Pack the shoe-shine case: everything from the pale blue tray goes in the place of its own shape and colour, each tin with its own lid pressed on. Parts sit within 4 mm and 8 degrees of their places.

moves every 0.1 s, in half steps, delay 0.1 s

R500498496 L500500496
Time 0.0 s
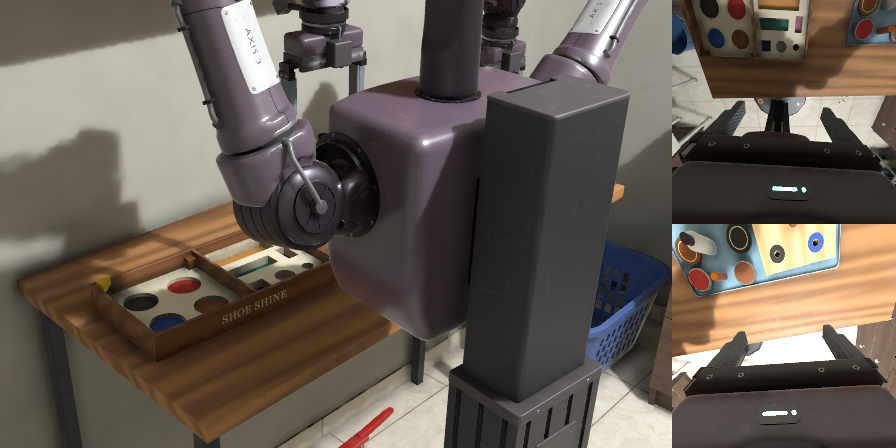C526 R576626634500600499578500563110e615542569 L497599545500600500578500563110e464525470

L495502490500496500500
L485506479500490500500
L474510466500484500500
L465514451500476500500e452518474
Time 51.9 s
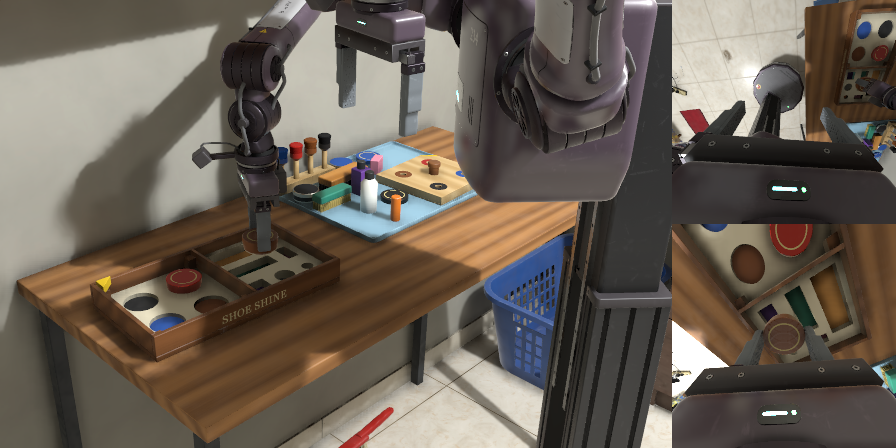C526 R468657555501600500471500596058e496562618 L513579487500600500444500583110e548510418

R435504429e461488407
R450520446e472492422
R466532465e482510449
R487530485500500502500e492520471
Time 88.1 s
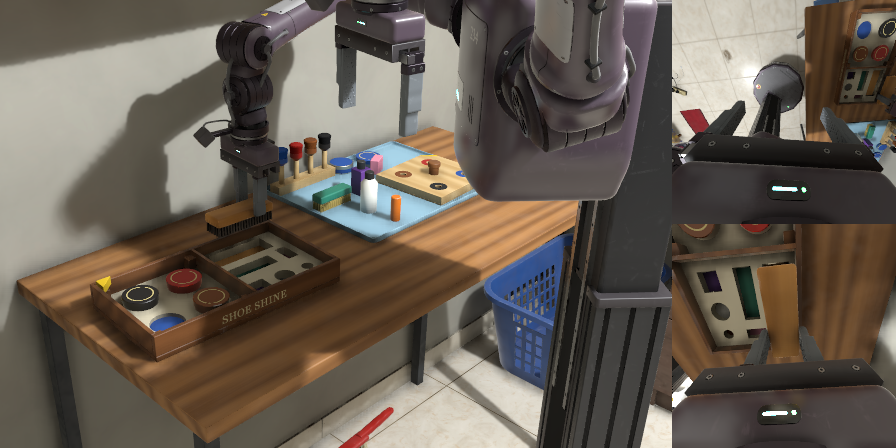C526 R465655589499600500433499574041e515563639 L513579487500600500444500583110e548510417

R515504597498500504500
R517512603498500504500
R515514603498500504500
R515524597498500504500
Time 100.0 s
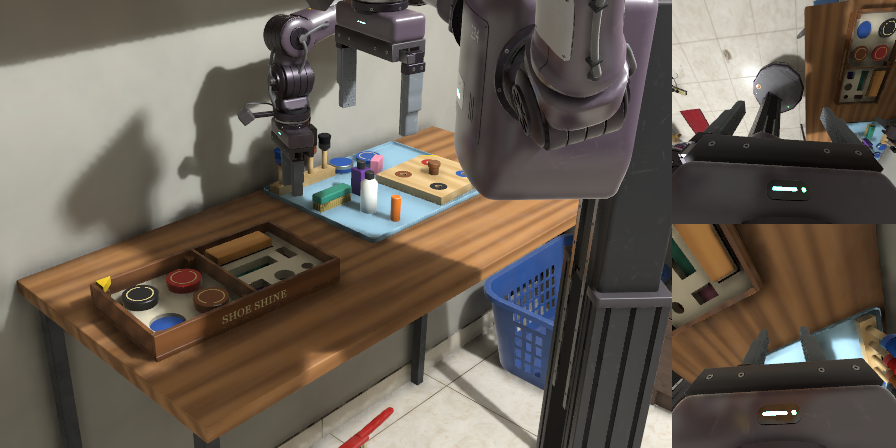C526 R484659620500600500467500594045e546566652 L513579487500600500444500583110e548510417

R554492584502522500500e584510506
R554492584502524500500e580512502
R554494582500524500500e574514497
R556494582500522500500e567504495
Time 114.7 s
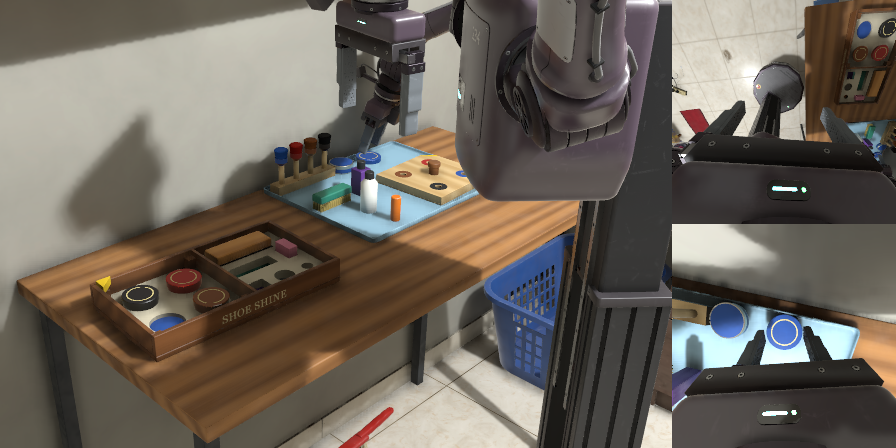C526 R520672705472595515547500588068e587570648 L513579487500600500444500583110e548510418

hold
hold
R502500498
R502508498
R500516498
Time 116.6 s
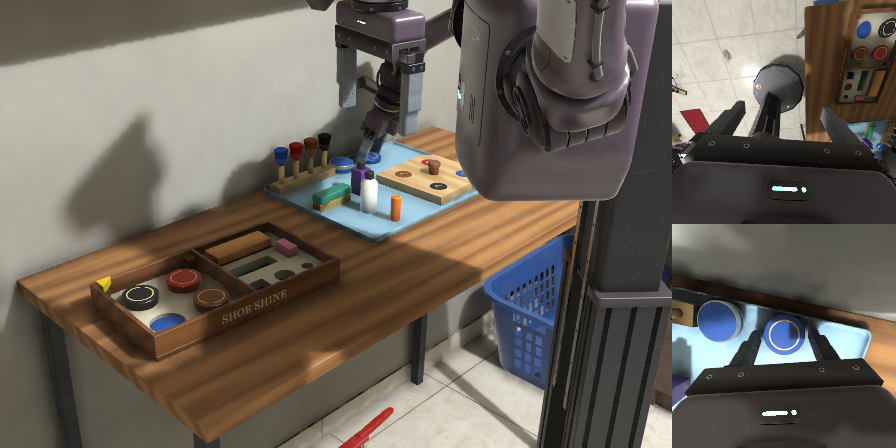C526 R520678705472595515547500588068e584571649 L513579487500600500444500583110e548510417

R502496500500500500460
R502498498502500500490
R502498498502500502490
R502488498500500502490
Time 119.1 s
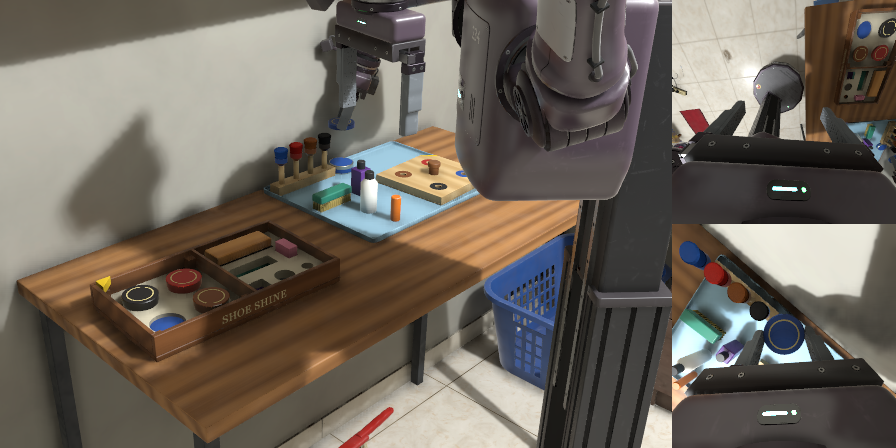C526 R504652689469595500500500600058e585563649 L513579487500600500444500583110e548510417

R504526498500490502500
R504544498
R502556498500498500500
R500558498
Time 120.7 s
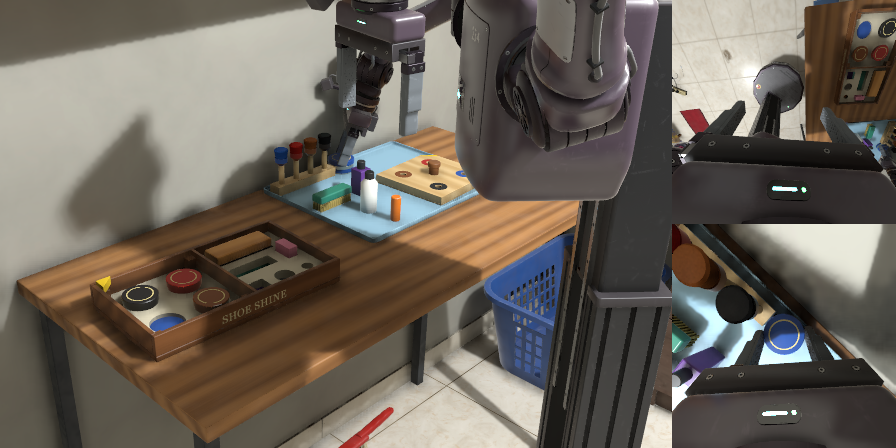C526 R504674689469595498495500600058e577567651 L513579487500600500444500583110e548510418

R502508498
R502504498
hold
hold
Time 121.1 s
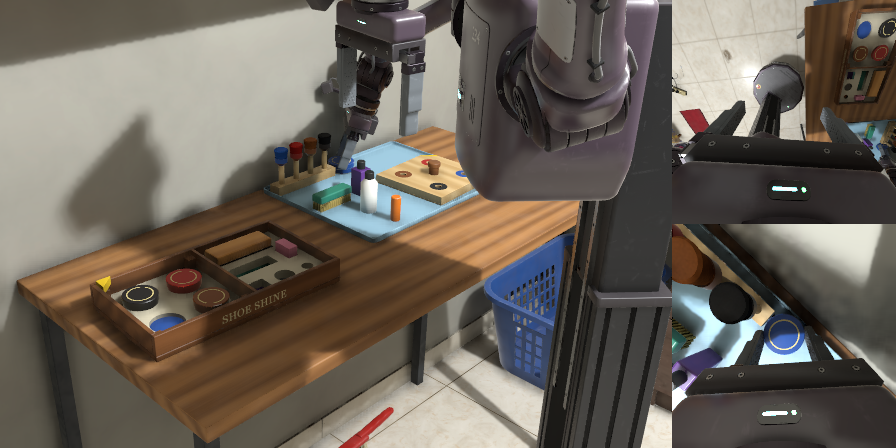C526 R504675689468595498495500600058e577567651 L513579487500600500444500583110e548510417

hold
R502502498500500500510
hold
hold
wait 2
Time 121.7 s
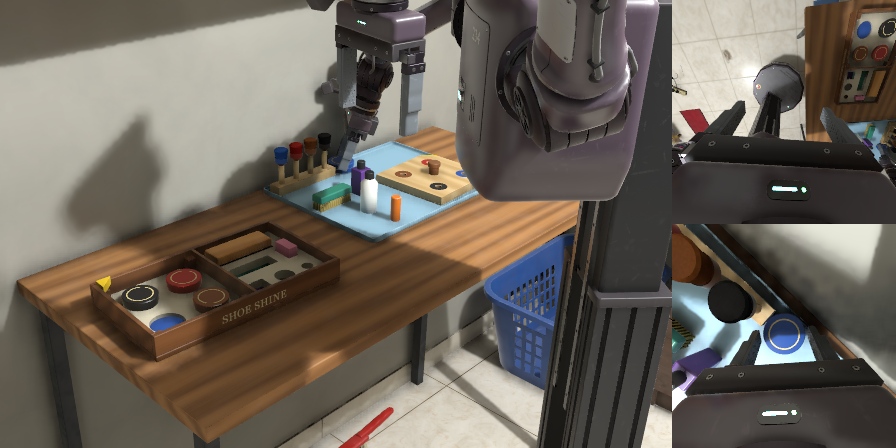C526 R504676689469595498495500600068e577567652 L513579487500600500444500583110e548510418

R502496498
R502486496
R502472496500500498500
R503472490501500492500
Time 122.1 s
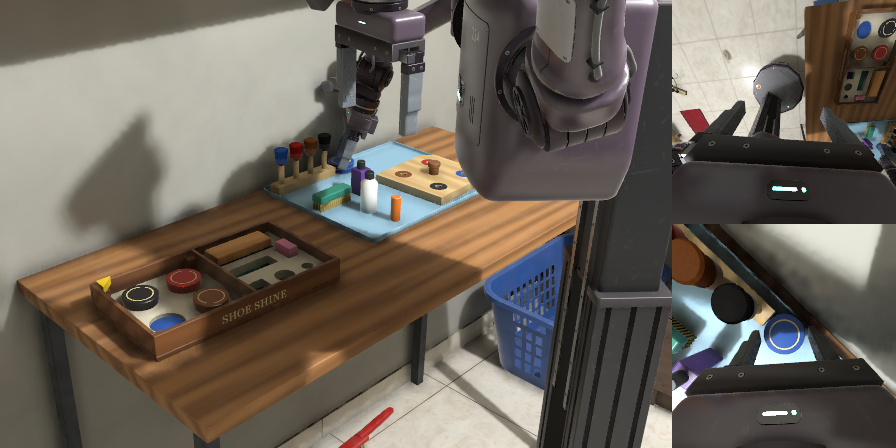C526 R504673689469595498495500600068e578567651 L513579487500600500444500583110e548510417

R502484478499502482500
R500496468498502472500
R501500462498502468500
R500502466498504470500
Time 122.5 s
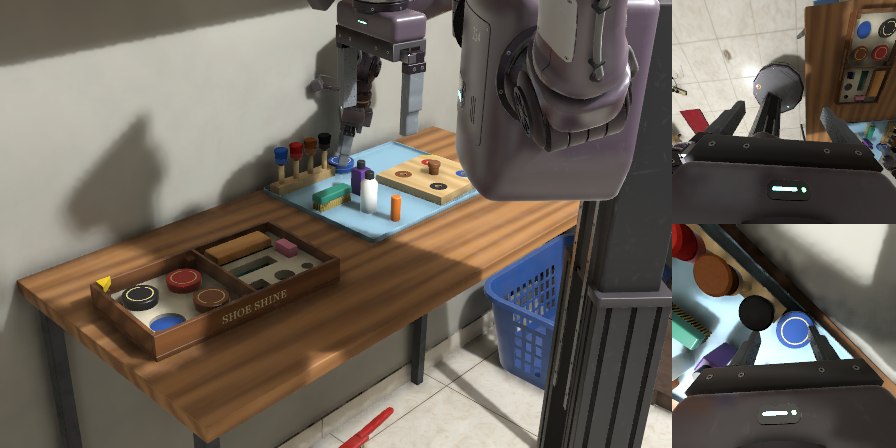C526 R504671683487599498497502600068e571566653 L513579487500600500444500583110e548510418

R502506472498502476500
R503510482499502484500
R505518492
R504522498
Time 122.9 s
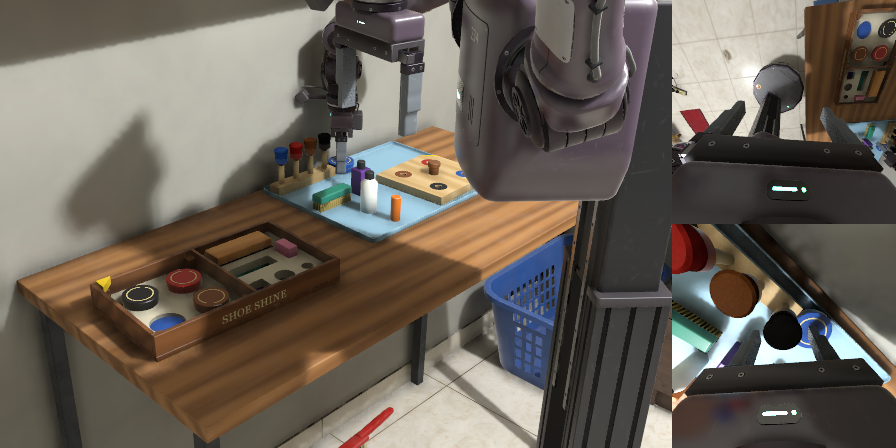C526 R504674679500600498499502600068e563566653 L513579487500600500444500583110e548510417

R504526498
R504530498
R504530498
R504518498
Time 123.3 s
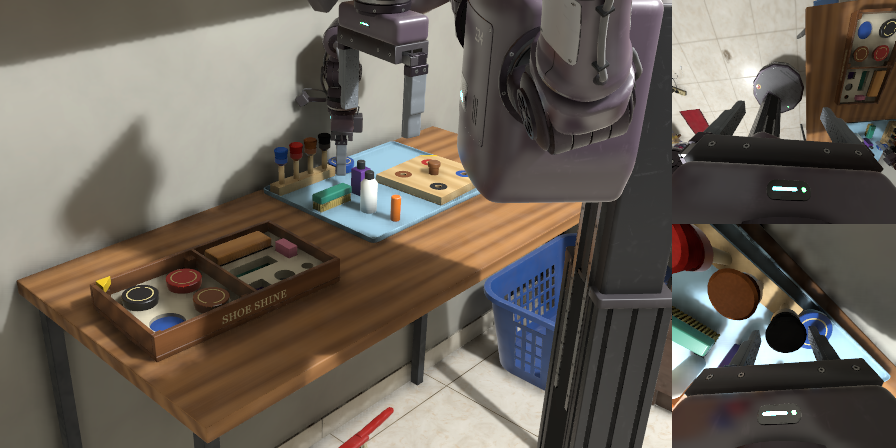C526 R504674679500600501499499600068e562566654 L514579486500600501444499583110e548510418

R504500498
R504488502492498503500
R503482510495498512500
R505482518498500522500
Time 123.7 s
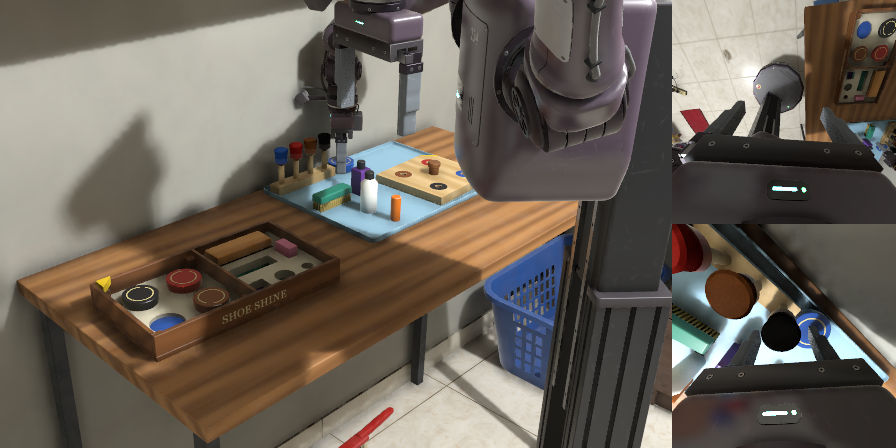C526 R504673681497600498498502600068e565566653 L513579488500600500444500583110e548510418

R506486527500500530500e555504492
R506492530502500532500e555504492
R502496530502500530500e543502489
R502506522502500522500
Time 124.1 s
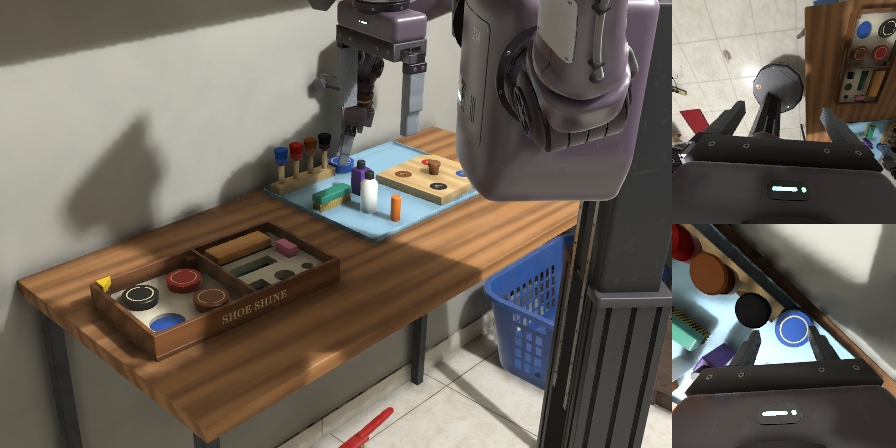C526 R505671686477597499498501600068e575566652 L514579487500600500444500583110e548510417

R501518512501502512500
R500522504
R500518498500500502500
R502510498
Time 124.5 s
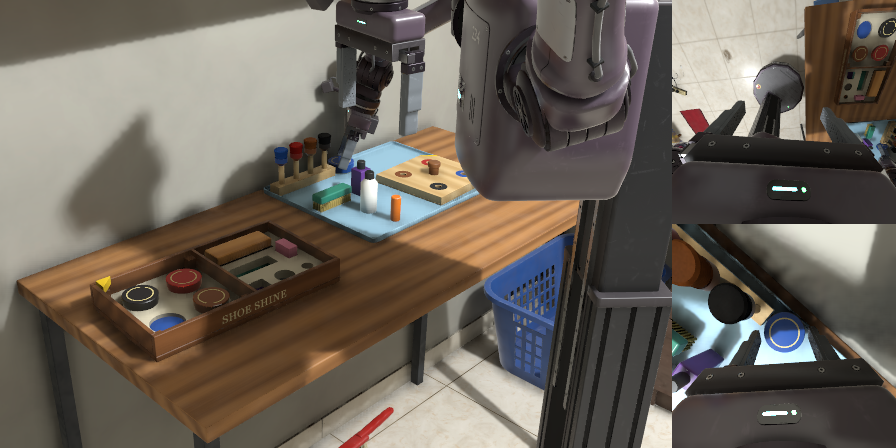C526 R505676689469595499499500600068e577567651 L513579487500600500444500583110e548510417

hold
hold
hold
hold
R502498498502500500460
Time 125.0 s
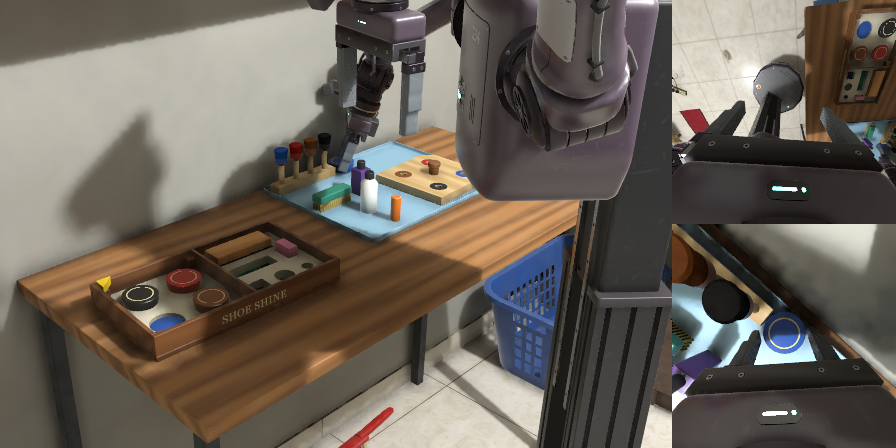C526 R505676689469595499499500600068e577567651 L513579487500600500444500583110e548510417

R502498498502500500460
R502498498500500500460
R502498498500500500460
R502498498500500500490
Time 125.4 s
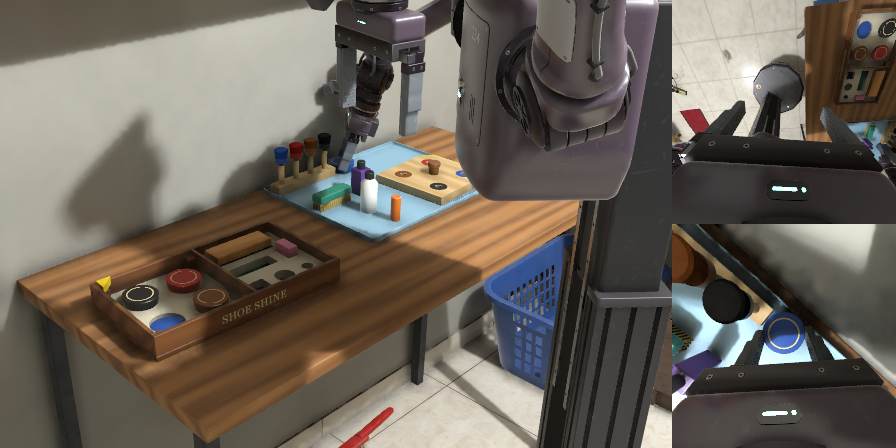C526 R505676689469595500499500600058e577567651 L513579487500600500444500583110e548510417

R502498498500500500490
R502490498500500500490
R502476498
R502462498
R502452498
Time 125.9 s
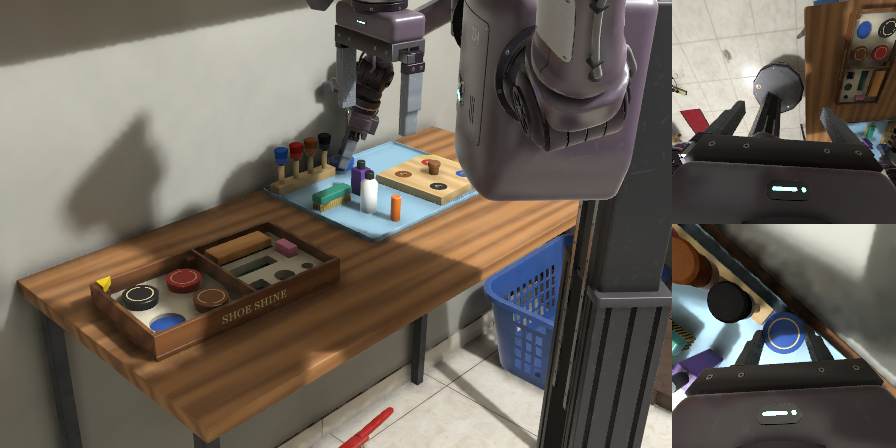C526 R505673689469595500499500600058e579566651 L513579487500600500444500583110e548510417

R502454498
R502472498
R500486498
hold
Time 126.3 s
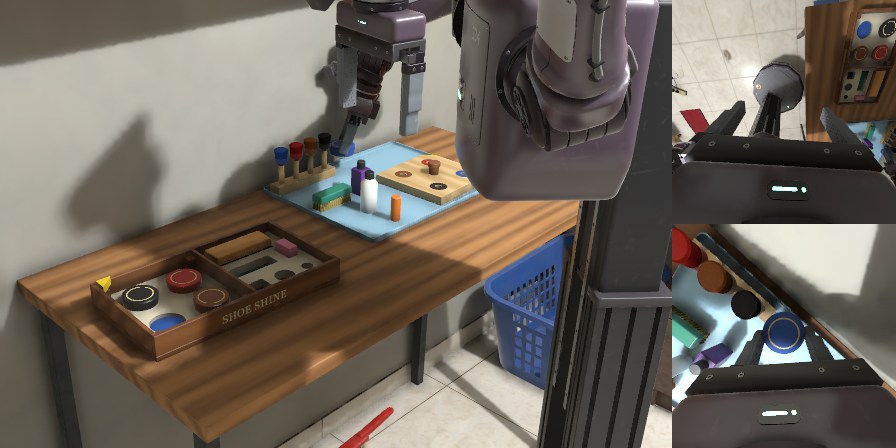C526 R505665689469595500499500600058e582565650 L513579487500600500444500583110e548510418

hold
hold
hold
R502474498
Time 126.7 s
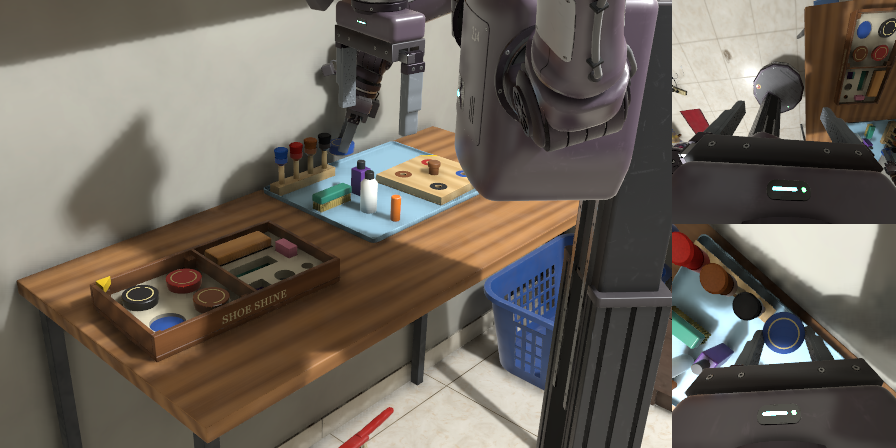C526 R505665689469595500499500600058e582565650 L513579487500600500444500583110e548510417

R502448498
R502422496e523498494
R499408490500498500500e523494494
R488418465500494500500e515492493
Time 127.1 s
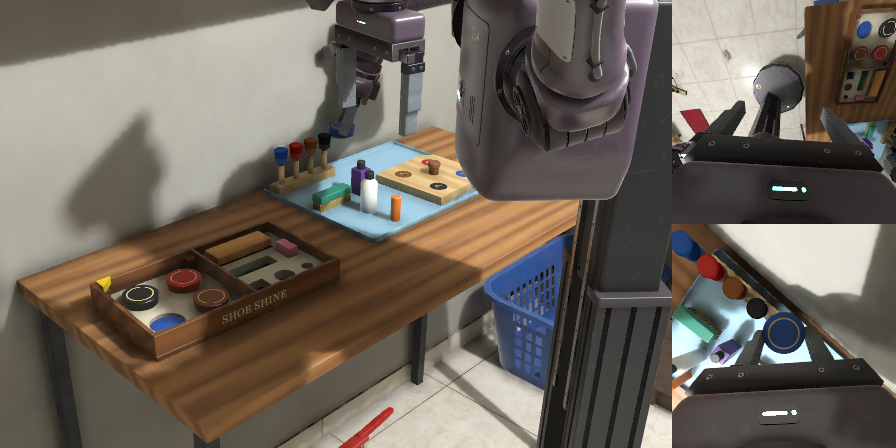C526 R505650688469595500498500600058e587563648 L513579487500600500444500583110e548510417

R476440438500492498500
R466470417500490498500
R461496405500486500500
R461506401500486500500
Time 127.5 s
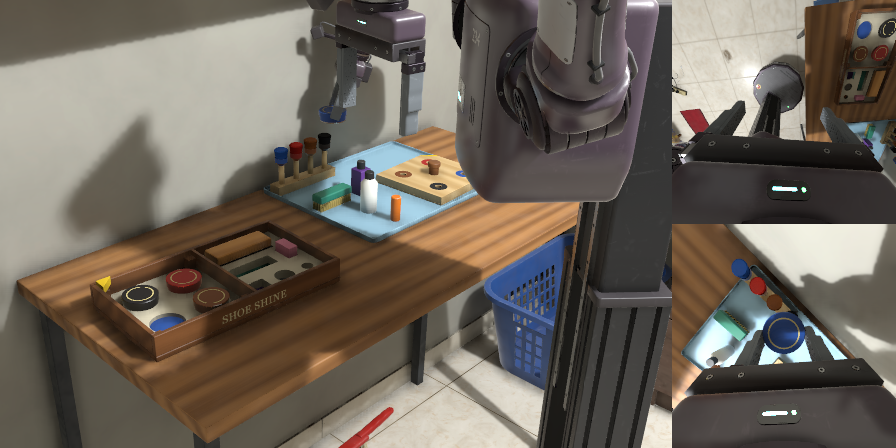C526 R498642671470595498490499600058e587563648 L513579487500600500444500583110e548510418

R461508401498486500500
R461508401498486500500e473508512
R463506403500486498500e463510513
R461506403500486500500e457506513
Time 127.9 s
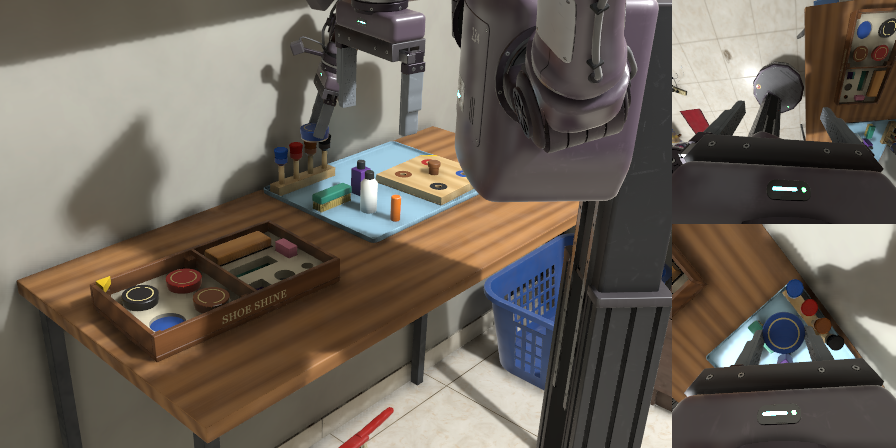C526 R489644650471596495480499598058e581564650 L513579487500600500444500583110e548510418

R461508401500486500500e449504512
R461506401500486500500e441504514
R463506403500486500500e433506511
R463506403500486500500
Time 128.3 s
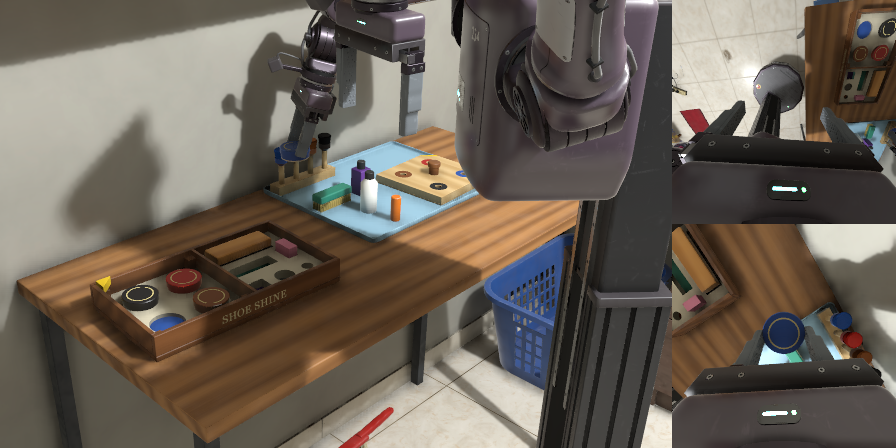C526 R481646631472596492471499596058e572565652 L513579487500600500444500583110e548510418

R461506401500486500500
R461506403498486500500
R463506403498486500500
R463506403500486500500
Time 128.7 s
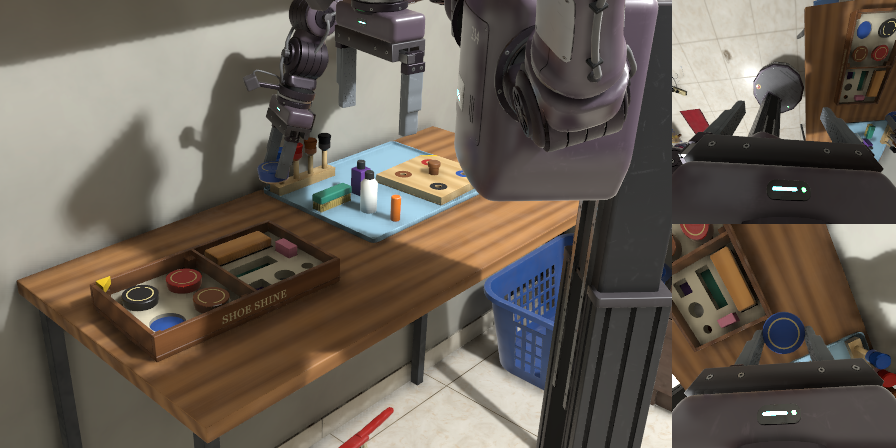C526 R472649609474596489460500592058e555566653 L513579487500600500444500583110e548510418

R461506401500486500500
R463506401500486502500
R463506403500486502500
R461506403500486502500e407502459
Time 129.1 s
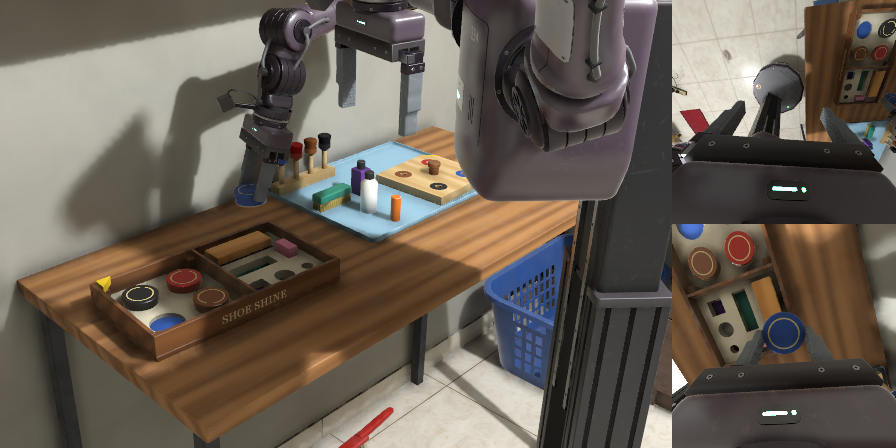C526 R462651584475596486449500586058e529568647 L513579487500600500444500583110e548510418

R461506403500488502500
R461504405500488500500
R463506403498486500500
R461506403498486502500
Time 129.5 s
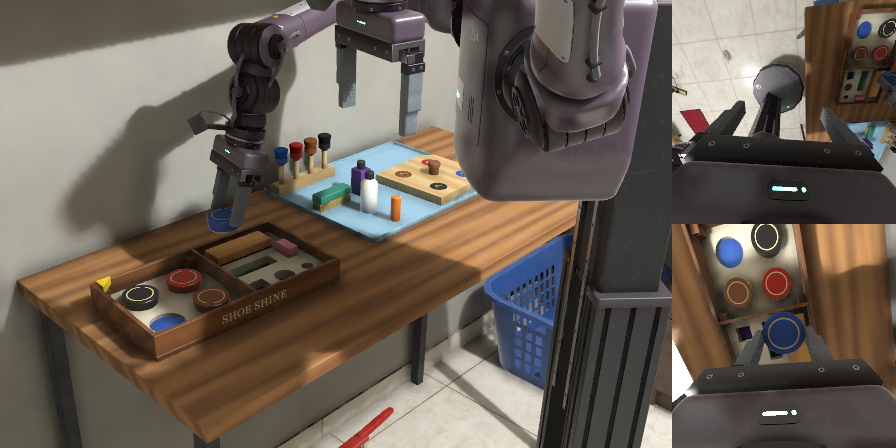C526 R454652565477596483442500582058e513569638 L513579487500600500444500583110e548510418

R461506403500486502500
R463506403500486502500e437504425
R463508403498486502500e444504420
R461508405498486502500e450506416
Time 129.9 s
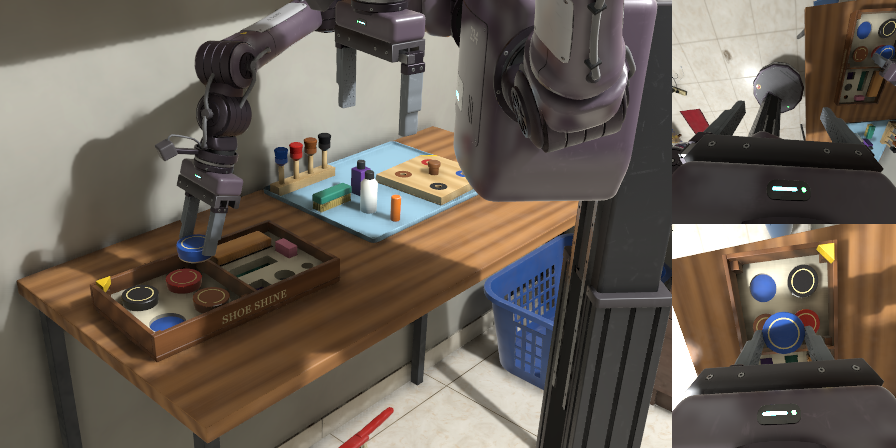C526 R445655543478595480433500575058e498571622 L513579487500600500444500583110e548510418

R464514409500488502500
R475528434500492504500
R487540461500494502500
R493534485
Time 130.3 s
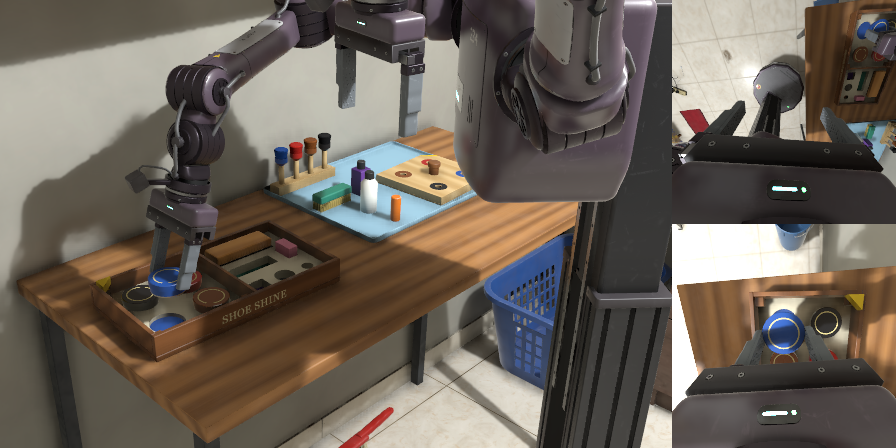C526 R437661525479595478427500568058e489575602 L513579487500600500444500583110e548510418

R500520498
R502506502
hold
hold
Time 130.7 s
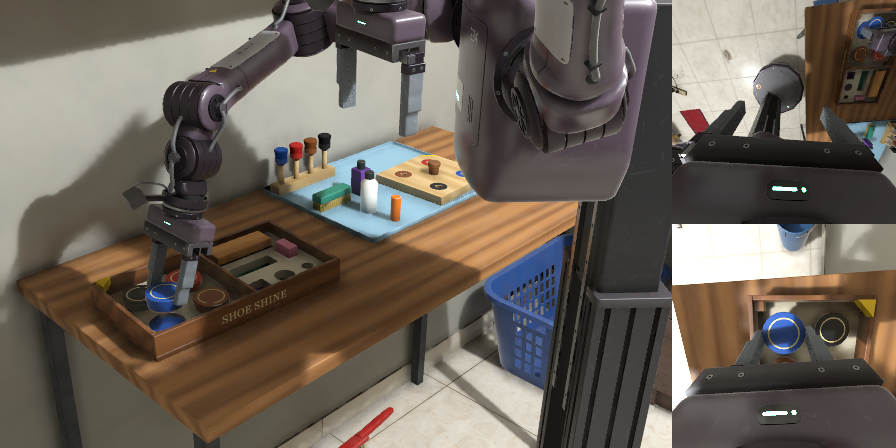C526 R437664524479595478427500568058e489577601 L513579487500600500444500583110e548510417

hold
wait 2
R502500504
hold
R504498504
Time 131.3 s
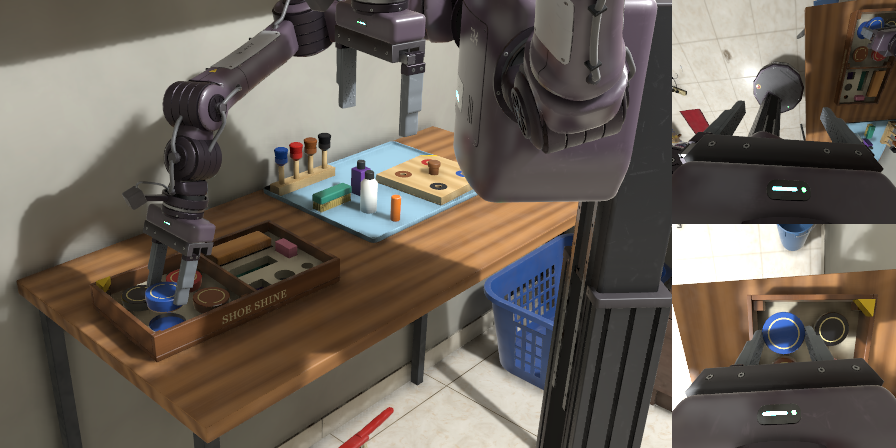C526 R437664525479595478427500568058e489577602 L513579487500600500444500583110e548510417

hold
hold
R502512500
R502526498
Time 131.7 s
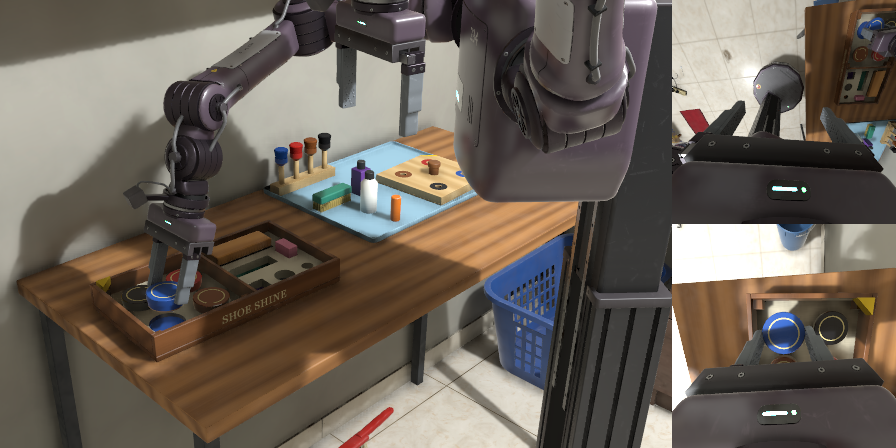C526 R437665525479595478427500568058e489577602 L513579487500600500444500583110e548510417

R502530498
R500528500
R502520502
R504508502
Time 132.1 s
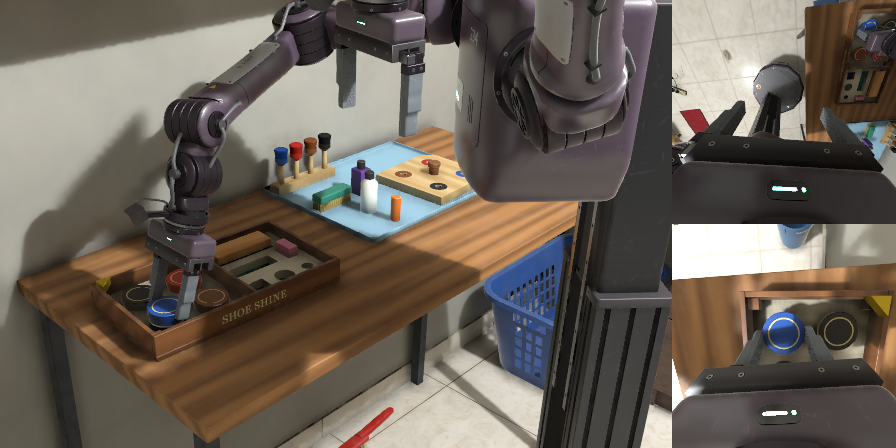C526 R437672525479595478427500568058e489580601 L513579487500600500444500583110e548510418

R502502502
R502500500
hold
hold
hold
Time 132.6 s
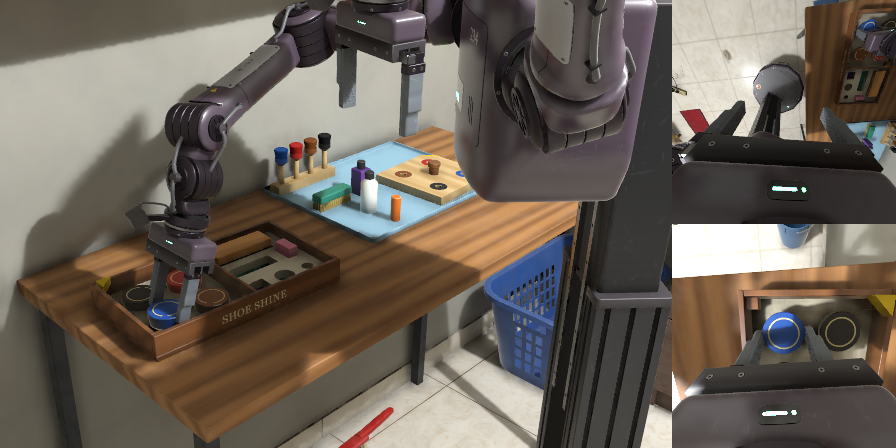C526 R437672525479595478427500568058e489581600 L513579487500600500444500583110e548510417

R502500500
R502502500
R502508500
R502514502
R502510502
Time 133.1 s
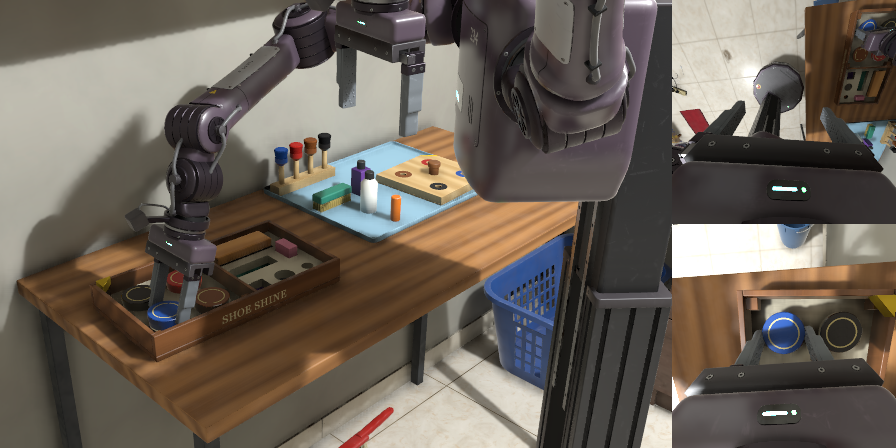C526 R437674525479595478427500569058e489582600 L513579487500600500444500583110e548510417

hold
hold
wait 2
R500498498
hold
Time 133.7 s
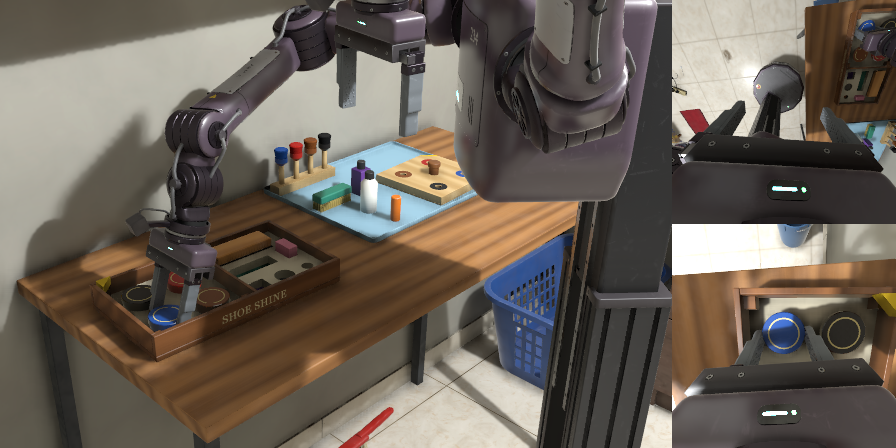C526 R437675525479595478427500568058e489582600 L513579487500600500444500583110e548510417

hold
R502500500498500500510
R502500500498500500508
hold
hold
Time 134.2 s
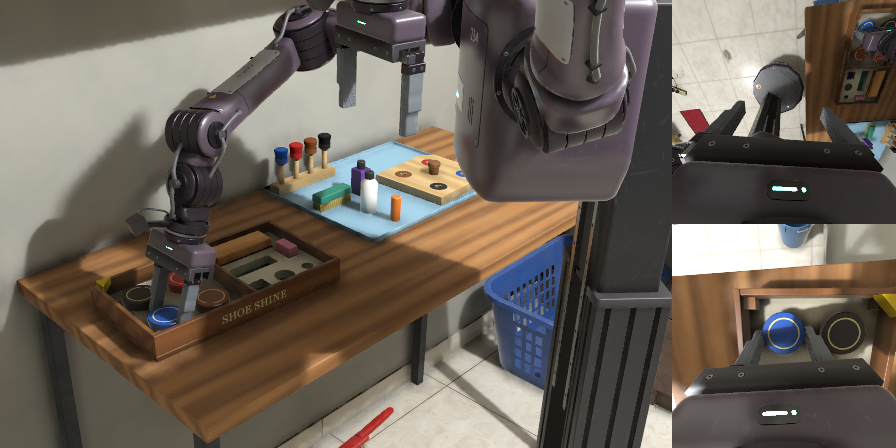C526 R437675525479595477427500568059e489582600 L513579487500600500444500583110e548510418

hold
R502498500
R502494500
R502480502e496482500
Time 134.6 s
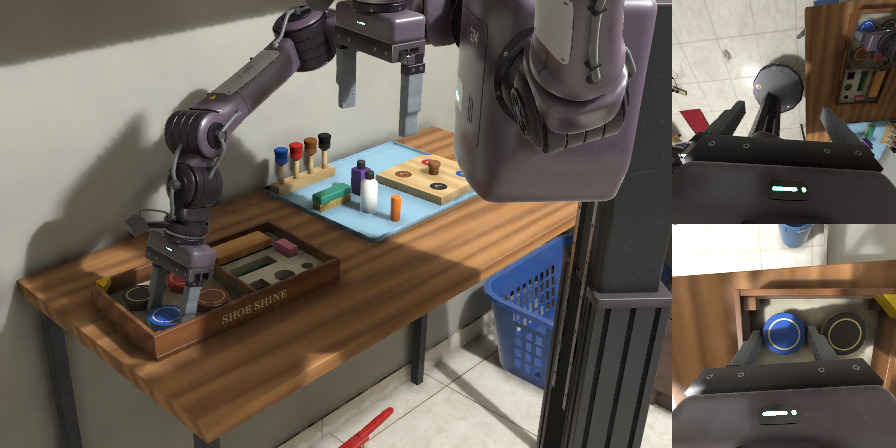C526 R437675525479595477427500568066e489582600 L513579487500600500444500583110e548510417

R502464502502500500500e496476502
R506448504e497474508
R511440513
R529454538502500498500
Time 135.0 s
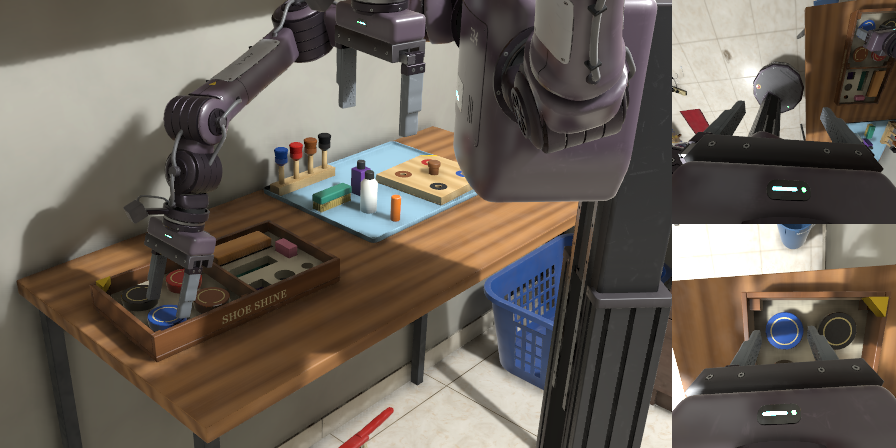C526 R437666525479595478427500568066e489576603 L513579487500600500444500583110e548510418

R551474566504500496500
R562484583504500496500
R566488587504500494500
R566490587504500494500
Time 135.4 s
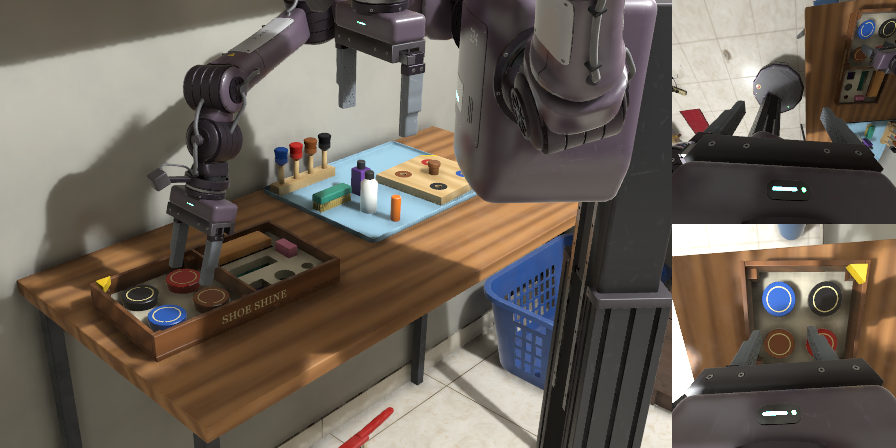C526 R446661538480596480427499568066e494574615 L513579487500600500444500583110e548510417

R566490585504500494500e551482570
R566488585506500494500
R566488585506500494500
R566490585504500494500
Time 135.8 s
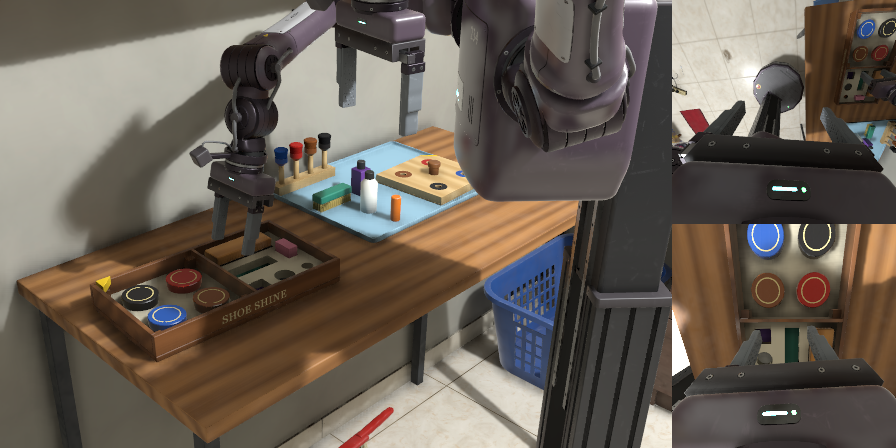C526 R463658560485598484427499569066e510570635 L513579487500600500444500583110e548510417

R566488585504500494500
R566488585506500494500
R566488585506500494500
R566488585504500494500
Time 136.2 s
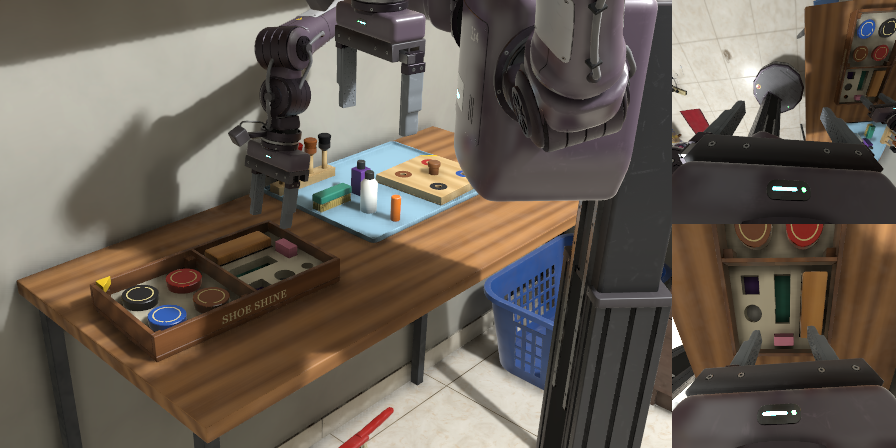C526 R477655579488599488427499569066e529568647 L513579487500600500444500583110e548510417

R566488585506500494500
R566488583506498494500
R566488585504500494500
R566488585504500494500
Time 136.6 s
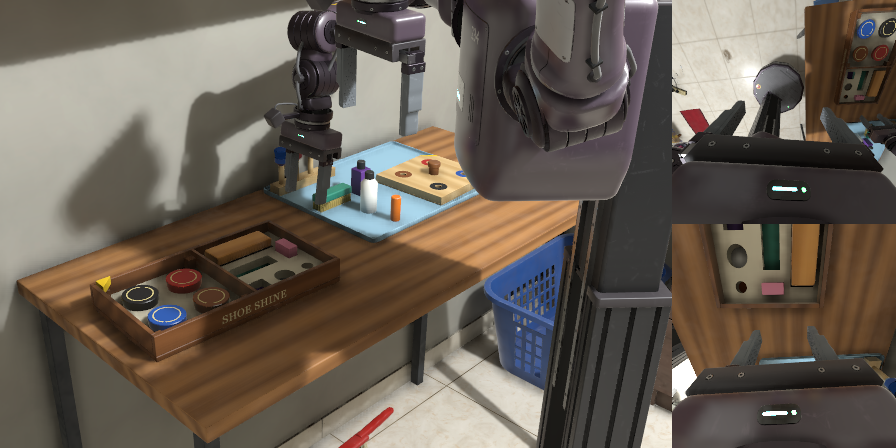C526 R491653599492599492427500568066e552566653 L513579487500600500444500583110e548510418

R566488585506500494500e598496501
R566488583506500494500
R564488583506500494500e593482489
R566488583506500494500e582458482
